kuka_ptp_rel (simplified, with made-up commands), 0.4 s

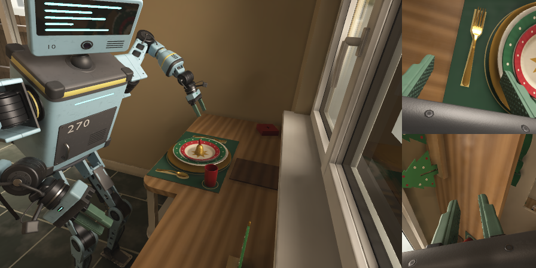R joints 128 77 -109 124 70 -38 -66, 523 -294 188, 61 37 -70, -60 -37 -71, 26. L joints 71 130 -75 127 -92 28 20, 292 589 165, 47 12 -88, 22 -97 -1, 90. Torso joints 400. Base. Camera 933 -564 670, -43 79 -44, 86 50 5

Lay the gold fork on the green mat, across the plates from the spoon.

END
